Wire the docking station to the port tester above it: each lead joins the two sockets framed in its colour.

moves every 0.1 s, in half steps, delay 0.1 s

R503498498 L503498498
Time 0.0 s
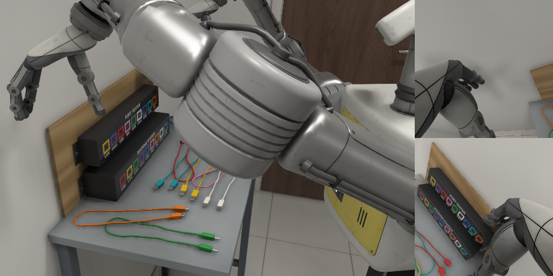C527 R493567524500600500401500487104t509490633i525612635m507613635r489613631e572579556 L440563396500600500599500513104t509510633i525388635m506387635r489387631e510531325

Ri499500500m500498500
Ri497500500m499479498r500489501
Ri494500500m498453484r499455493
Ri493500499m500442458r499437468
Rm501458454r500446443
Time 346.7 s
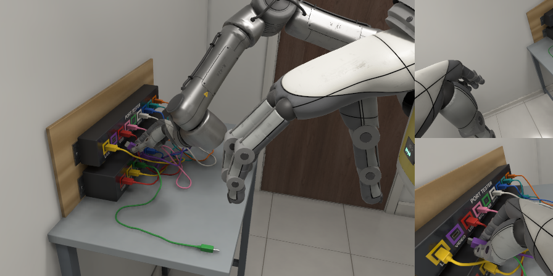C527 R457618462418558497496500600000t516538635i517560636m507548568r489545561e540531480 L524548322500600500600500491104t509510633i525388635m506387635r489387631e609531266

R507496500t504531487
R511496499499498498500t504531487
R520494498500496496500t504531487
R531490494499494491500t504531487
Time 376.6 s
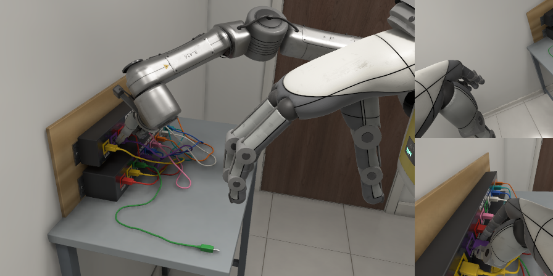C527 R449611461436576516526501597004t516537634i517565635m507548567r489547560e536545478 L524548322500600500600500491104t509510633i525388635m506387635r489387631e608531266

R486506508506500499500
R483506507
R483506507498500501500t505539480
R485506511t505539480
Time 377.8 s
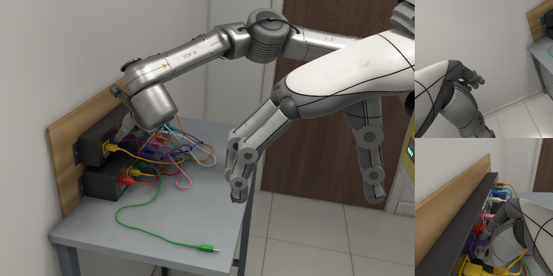C527 R448610462437576517526500597004t516537634i517565635m507548567r489547560e536546477 L524548322500600500600500491104t509510633i525388635m506387635r489387631e608531267

R488510507497500502500t505539480
Rt505539480
R497506502500500500500t505539480
R496506500506500499500t505539480
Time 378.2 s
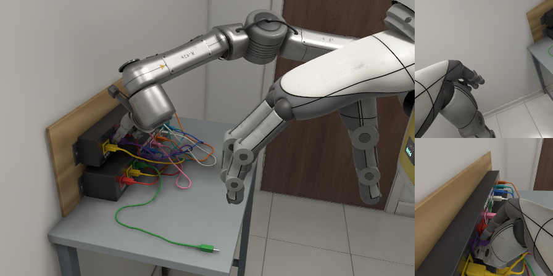C527 R446611462437576516526502596004t516537634i517565635m507548567r489547560e536546477 L524548322500600500600500491104t509510633i525388635m506387635r489387631e608531266

R494506501503500501500t505539480
R493506504497500502500t505539480
Rt505538480
Rt505538480
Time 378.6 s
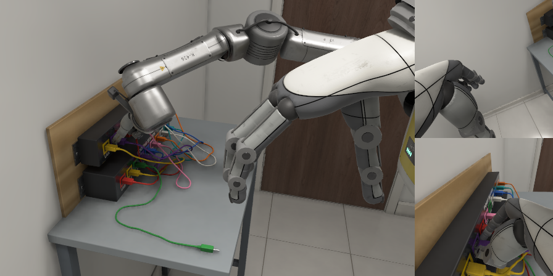C527 R446611462436575517526501596003t516537633i517565635m507548567r489547560e536547476 L524548322500600500600500491104t509510633i525388635m506387635r489387631e608531266

R493506504500500500500t505538480i509460477
Rt505538480
Rt505538481
Rt505538481
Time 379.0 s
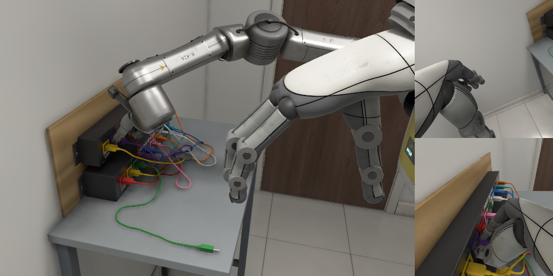C527 R446611462436575517527501596003t516538633i517566635m507548567r489547560e536547476 L524548322500600500600500491104t509510633i525388635m506387635r489387631e608531266

R496504505t505538481
R502500503t505538481
R507498500t505538481
R507498500t505538481
Rt505538480
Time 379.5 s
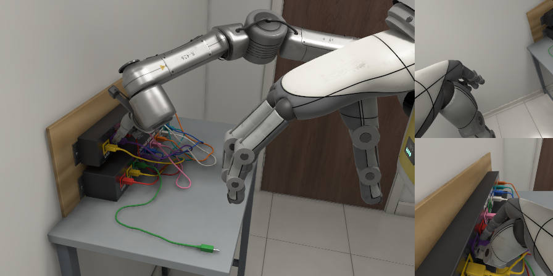C527 R446611462436575517526501596003t516537633i517565635m507548567r489547560e536546477 L524548322500600500600500491104t509510633i525388635m506387635r489387631e608531266

Rt504535484i508463481
Rt503531486i507466483
Rt504535484i508463481
R503498501t504534484i507464482
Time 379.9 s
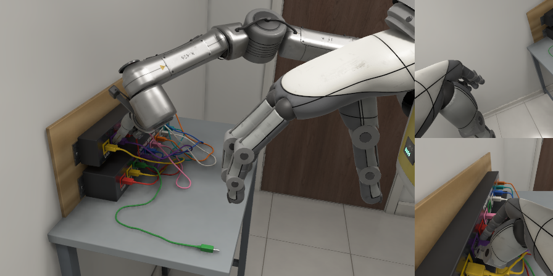C527 R447611462436575517526501596004t516537634i517565635m507548567r489547560e536546477 L524548322500600500600500491104t509510633i525388635m506387635r489387631e609531266

R501498502t502526490i505473489
R501498502t501509497i502490497
Rt500499500i500500499
Ri500501500
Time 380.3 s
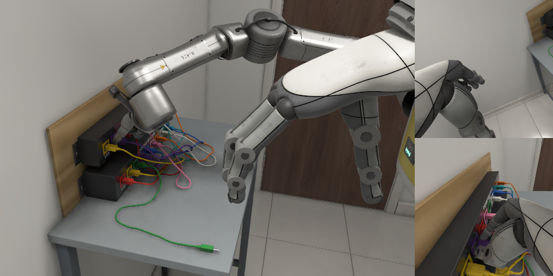C527 R447611462436575517526501596004t516536634i517566636m507548567r489547560e536546477 L524548322500600500600500491104t509510633i525388635m506387635r489387631e609531266

Rt500499500
R501498502i499500500
Rt500497500i500502500
Ri500502499
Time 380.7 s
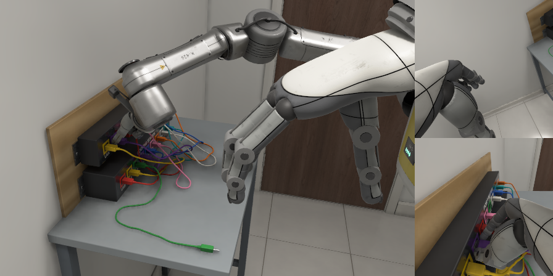C527 R446611462436575517526501596008t516535634i516568636m507548567r489547560e536546477 L524548322500600500600500491104t509510633i525388635m506387635r489387631e609531266

Ri500502499
Rt500498500i500501500m500499503r500499502
R505498501i500500501m500498507r500497506
R510498501501498497500m500498508r500497507
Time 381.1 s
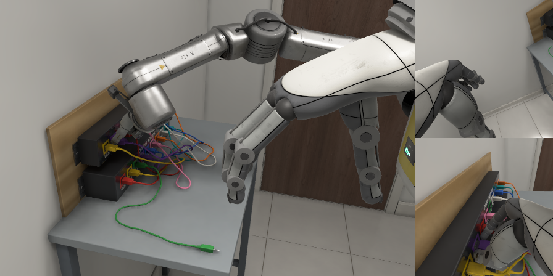C527 R446611462436575517526501596011t516532634i516570635m507548568r489547561e536546477 L524548322500600500600500491104t509510633i525388635m506387635r489387631e609531266

R516498500500498493500i500499500m499500504r500498507
R520496498499498494500m499500502r500499505
R519496496499498494500m500500502
R513498499r500500502
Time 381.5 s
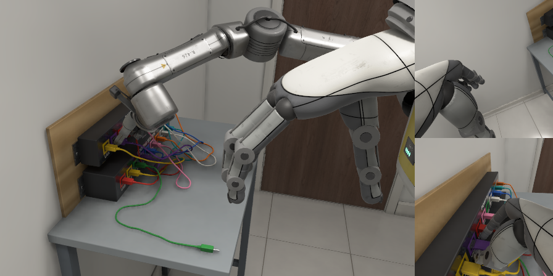C527 R449611461439577516525500597011t515531634i517570636m507547574r489543569e536545478 L524548322500600500600500491104t509510633i525388635m506387635r489387631e609531266

Rm500500502
Rm500500502
Rm500500502
Rm500500502
R512500500499500498500m499501502
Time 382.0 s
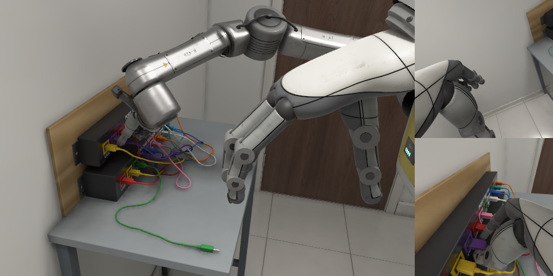C527 R450611461440578515525500597011t515531634i517570636m507546578r489543571e536544478 L524548322500600500600500491104t509510633i525388635m506387635r489387631e609531266

R518502499499500494500
R522504499498498492500m500501502
R520504498499498494500
R515504498
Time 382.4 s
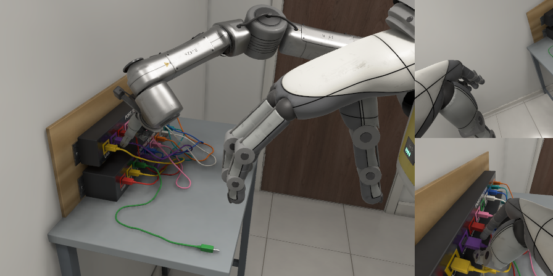C527 R453612461443581515524500597011t515531634i517570636m507547580r489543571e537544480 L524548322500600500600500491104t509510633i525388635m506387635r489387631e609531266

R507500500499500498500
hold
Ri500498500
Rt500503501i500495500
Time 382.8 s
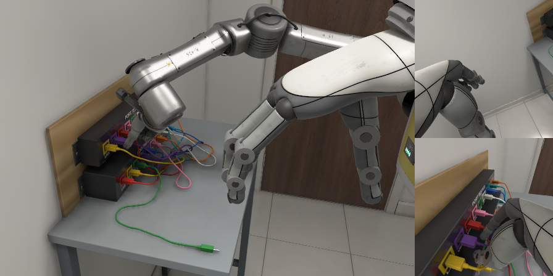C527 R454613460444582514524500597011t515531634i517570636m507547580r489543571e537544480 L524548322500600500600500491104t509510633i525388635m506387635r489387631e609531266

Ri500495500
Rt501504500i501494500
Rt501506500i501494500
Ri501495500
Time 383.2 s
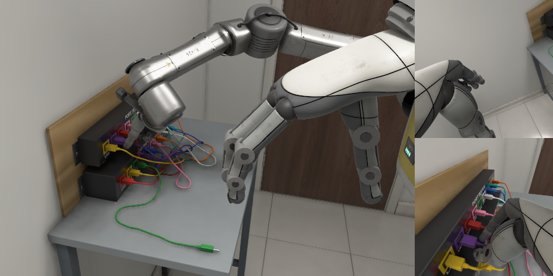C527 R454613460444582514524500597006t516534635i517565636m507547581r489543571e537544480 L524548322500600500600500491104t509510633i525388635m506387635r489387631e609531266

Rt501504500i501494500
Rt501505500i501494500
Rt501505500
Rt501503500i500498499
